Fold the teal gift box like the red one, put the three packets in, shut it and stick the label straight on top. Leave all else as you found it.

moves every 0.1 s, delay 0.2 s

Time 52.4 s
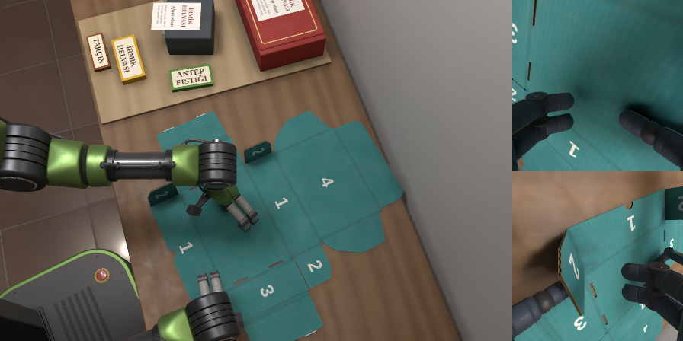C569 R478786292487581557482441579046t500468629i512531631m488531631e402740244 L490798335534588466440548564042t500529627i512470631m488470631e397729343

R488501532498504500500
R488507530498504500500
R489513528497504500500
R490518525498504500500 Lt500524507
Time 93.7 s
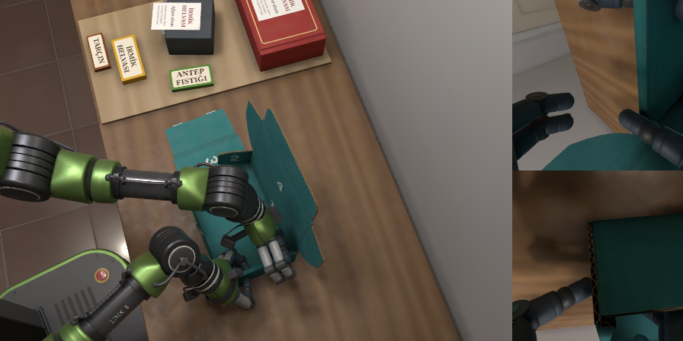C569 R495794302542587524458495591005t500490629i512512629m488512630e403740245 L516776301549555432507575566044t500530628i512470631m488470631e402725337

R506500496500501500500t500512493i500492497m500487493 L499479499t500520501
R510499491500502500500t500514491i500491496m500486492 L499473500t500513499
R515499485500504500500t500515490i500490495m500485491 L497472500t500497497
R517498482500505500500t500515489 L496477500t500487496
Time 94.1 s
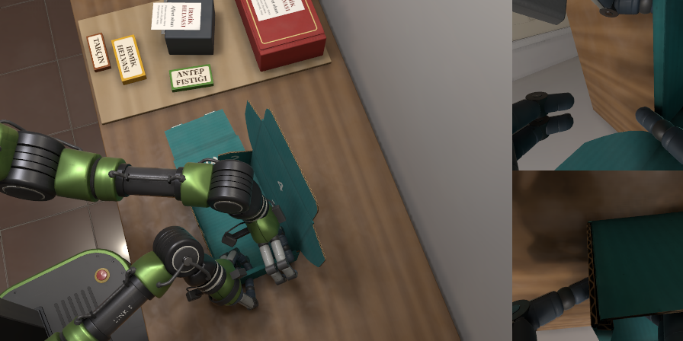C569 R497795302542588524458495591004t500491628i512512629m488511630e403740245 L516770300546554429508576564061t500547635i512470631m488470631e403725337

R517499483500505500500t500514491i500491496m500486492 L497487500t500487496
R515499487t500510494i500494497m500489494 L499494500t500490497
R509500493500502499500
hold
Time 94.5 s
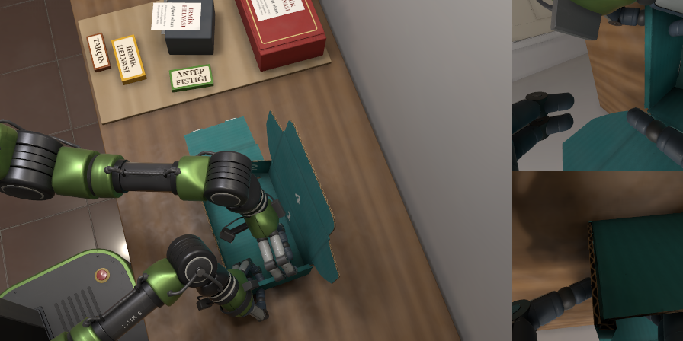C569 R503794296543588522463495593004t500491628i512512629m488511630e405740246 L515763300546553429509577563049t500535631i512470631m488470631e402725337

hold
Lt500499500
hold
R499499500
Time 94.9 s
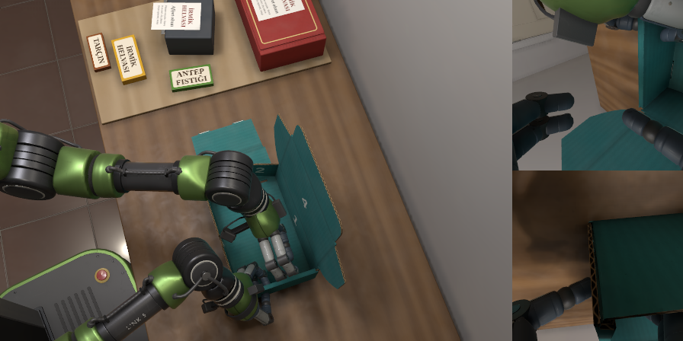C569 R505794294544587521464495593004t500491628i512512629m488511630e405740246 L516763300546553428509577563046t500532630i512470631m488470631e403725337

hold
R499499499 L498499500
L497498500
hold
hold
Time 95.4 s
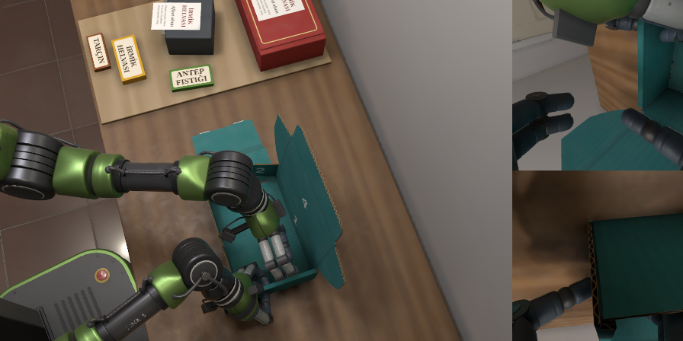C569 R505794294544587521464495593004t500491628i512512629m488511630e405740246 L516763300546553428509577563045t500532630i512470631m488470631e403725337

hold
hold
Rt500506496i500496498m500494497 L493501521503498505500
R499498500t500501500i500499500m500499500 L488503543505496509500
R499495501500502501500t500499500i500501500m500501500 L482504563507495513500
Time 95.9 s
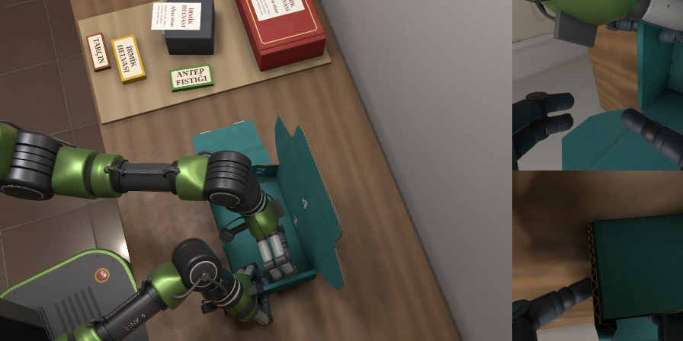C569 R505794294544587521464495593004t500491628i512512629m488511630e405740246 L515763300546553428508577563045t500532630i512470631m488470631e402726337

R498490502499504502500t500498500i500502500m500502500 L480506571508495514500
R499481502499504502500t500497499i500504499m500503499 L480507575508495515500
R499473501t500492499i500508500m500507499 L482508576508495515500
R499466500500501500500t500482500i500516501m500515500 L483511577507495514500
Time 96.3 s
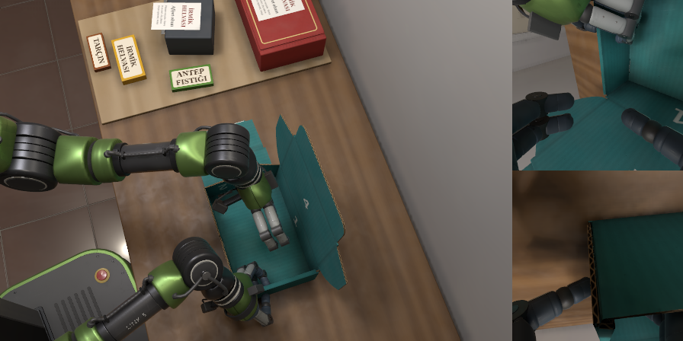C569 R505794294543588521466495594007t500489629i512513629m488513631e406740247 L511764315543562434497574567045t500532630i512470631m488470631e402726342

R499464504501501502500t500483501m500515500 L485515575507495513500
R499471525507502513500i500509501 L487527569503495512500
R499482550513504526500m500505500 L489537558500495510500
R502501567518507532500 L492544537495495508500
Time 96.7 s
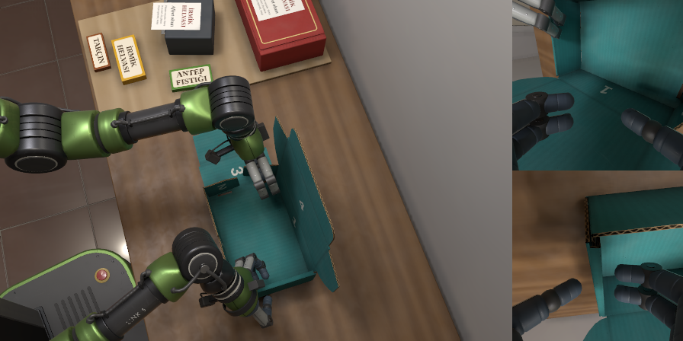C569 R504783294543588519469495595036t500473629i512527630m488526631e407740248 L505769345534575443479565573045t500532630i512470631m488470631e404724351

R505518569519510531500 L495541517492495504500
R512534554520511527500 L497527504493496502500
R517540535520511524500
R514537517515507516500 L498501498
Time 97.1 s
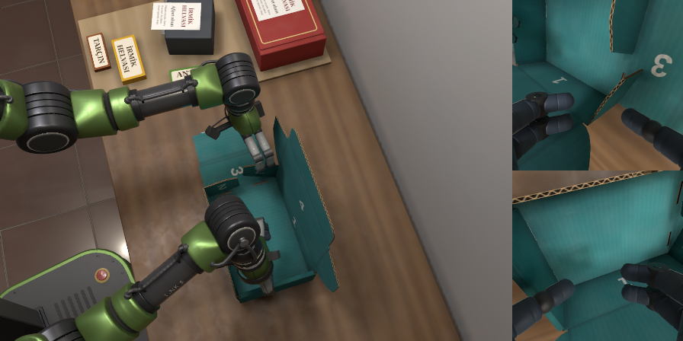C569 R505781315515593534481469593044t500469629i512530630m488530631e424736261 L502783361529576442468565569045t500532630i512470631m488470631e408720358

R507530506508504508500
R501524500
R499519500
R499516500
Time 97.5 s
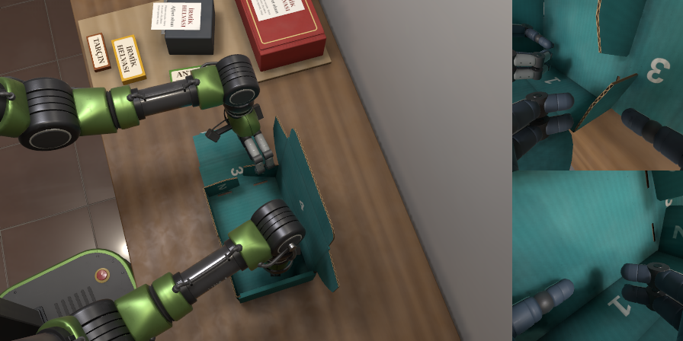C569 R509794324499587549499451587044t500469629i512530630m488530631e436731266 L502786361530574440467567566045t500532630i512470631m488470631e408720359

R498516500
R498514501t500495503
Rt500492505
Rt500490507
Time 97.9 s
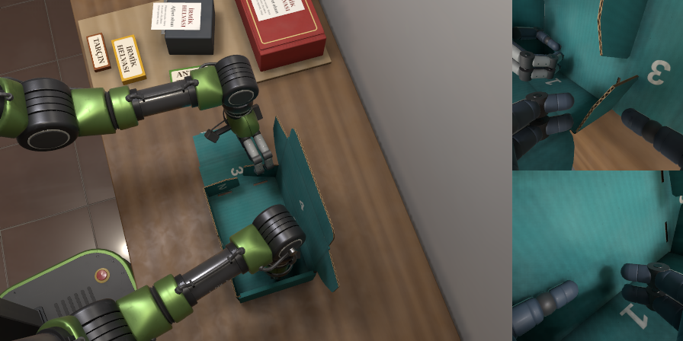C569 R510798324500587549499451587040t500473626i512530630m488530631e437731266 L501786360530574440467567566045t500532630i512470631m488470631e409719359

Rt500488508
Rt500486509
Rt500485509
R498511502t500484509
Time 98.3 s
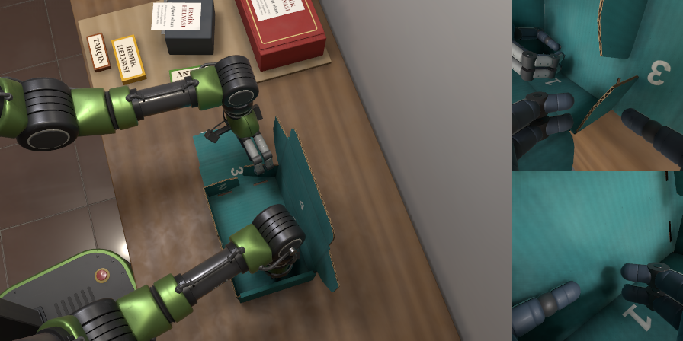C569 R510799324500588548499452588038t500475625i512530630m488530631e437731266 L501786360530574440467567566045t500532630i512470631m488470631e409719359

Rt500482509 L502500501
Rt500481509
Rt500480509
R498513502t500480509
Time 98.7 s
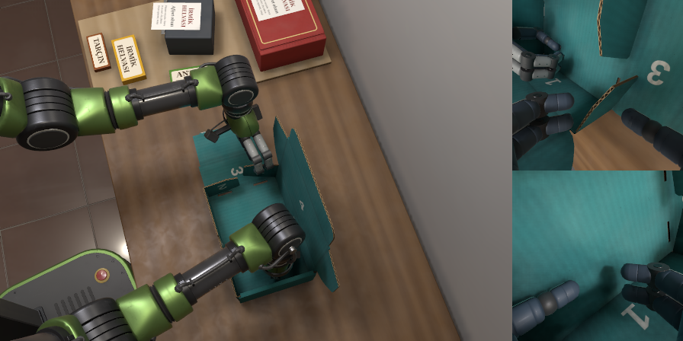C569 R510798324500588548499452588039t500474626i512530630m488530631e438731267 L501786360530574440467567566045t500532630i512470631m488470631e409719359

Rt500479508
Rt500479508
Rt500479508 L501501500
Rt500478508 L500501496500501500500
L499501488500502500500
Rt500477507 L499501479
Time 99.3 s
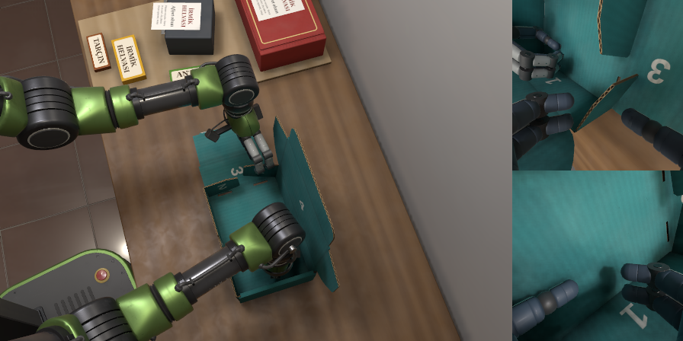C569 R510798324500588548499452588040t500473627i512530630m488530631e438731267 L502785361530574440467567566045t500532630i512470631m488470631e409719359

L499500474500502500500
Rt500477507 L501500472
Rt500477507 L503500472
Rt500477507 L508500473500500500500
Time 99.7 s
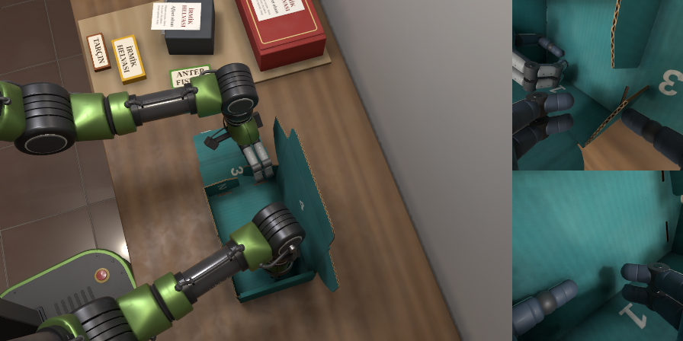C569 R510798324500588548499452588041t500472627i512530630m488530631e438731267 L501786355529574440468567567045t500532630i512470631m488470631e408720356

L512501476
Rt500476507
L500500501
L491500518
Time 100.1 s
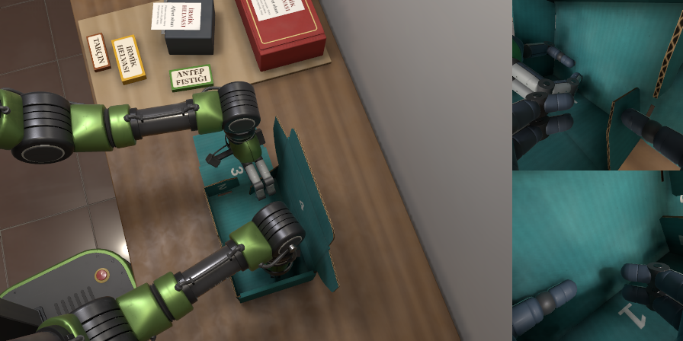C569 R510798324500588548499452588041t500472627i512530630m488530631e438730267 L503786345529574440469567567045t500532630i512470631m488470631e409720352

L488500532
L491500532
Rt500476507 L495501522
hold
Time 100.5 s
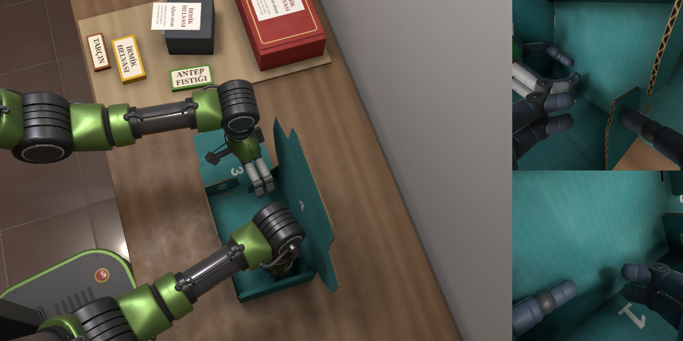C569 R510798324500588548499452588041t500472627i512530630m488530631e438730267 L501785349529574439469567567045t500532630i512470631m488470631e408721354

hold
hold
Rt500476506
hold
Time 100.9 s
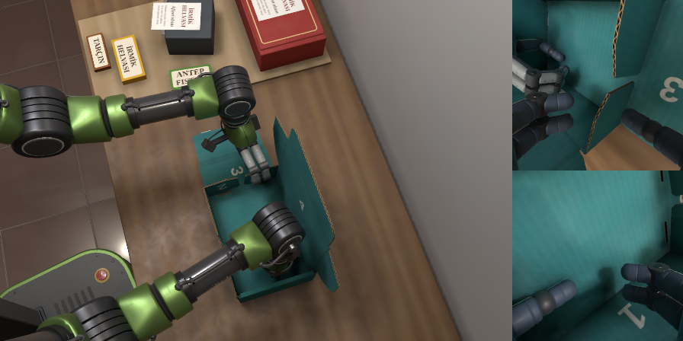C569 R510798324500588548499452588042t500471627i512530630m488530631e438730267 L500785355529574439469567567045t500532630i512470631m488470631e407721356

L502501499
hold
hold
hold
Rt500476507 L501489503502497504500
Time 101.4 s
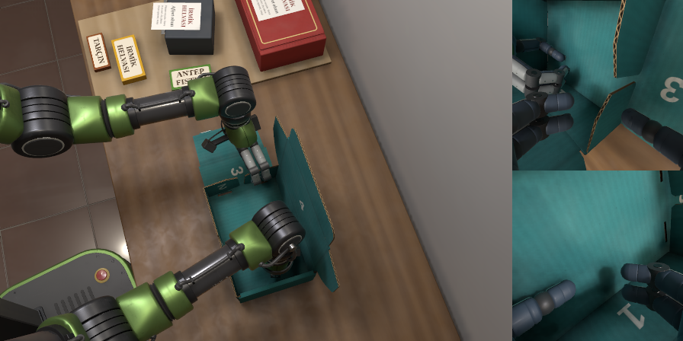C569 R510797325500588548499452588042t500471627i512530630m488530631e438730267 L500786354529574439469567567045t500532630i512470631m488470631e407721356

L503477505503494507500
L509467497502491508500
L516467485498492505500
L523480476492497496500
L527496475488503487500
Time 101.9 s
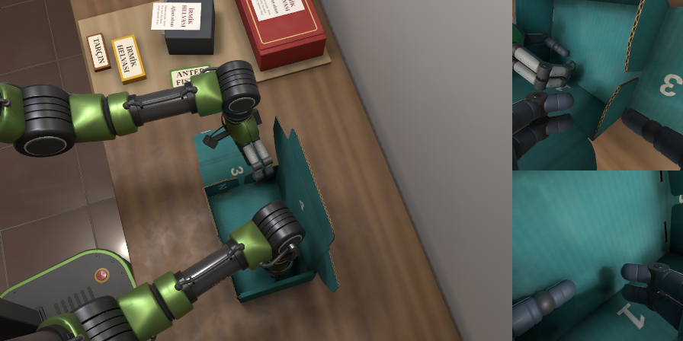C569 R510797325500588548499452588042t500471627i512530630m488530631e438730267 L501779355528577443461563567045t500532630i512470631m488470631e409720356

L519511482489504487500
L509516491
Rt500477507 L498517497
L493516498500500499500
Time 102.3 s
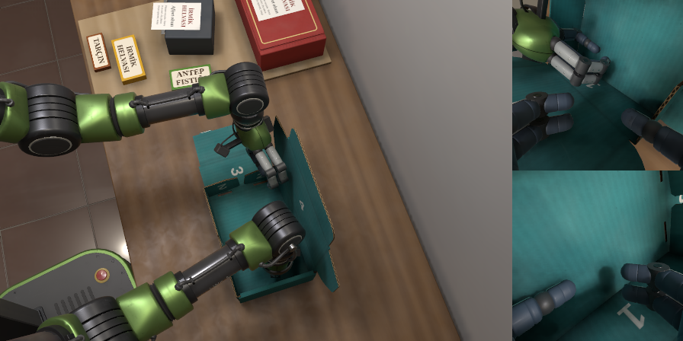C569 R510797324500588548499452588042t500471627i512530630m488530631e438730267 L509775347534568435467573559045t500532630i512470631m488470631e412718355

L493514497t500503501
L497510498t500505502
L499500499t500508503
L496491498
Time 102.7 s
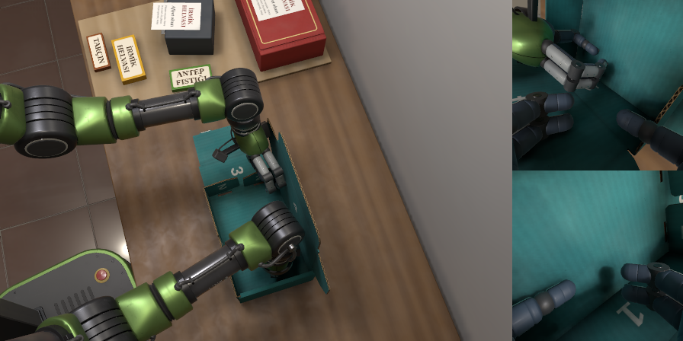C569 R510797324500588548499452588042t500471627i512530630m488530631e438730267 L507778346536566434469575558040t500526627i512470631m488470631e410719355

L479490492498502500500t500509503
L460491486498504500500t500504501
L445496482499506500500t500499500
L443498481499506500500t500497499
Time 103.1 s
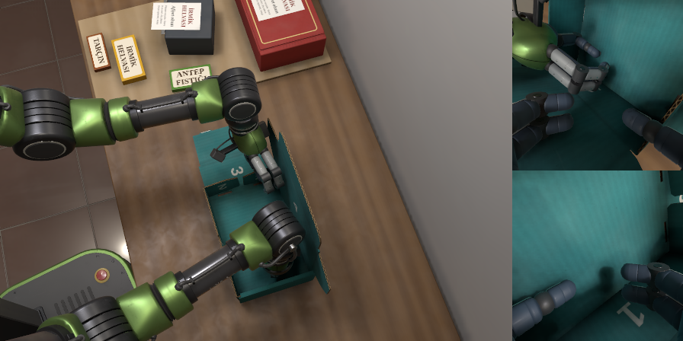C569 R510798324500588548499452588042t500471627i512530630m488530631e438731267 L506777346535567434469575559046t500532630i512470631m488470631e407721354

L460506487
L482513494
L501516500
L509516502
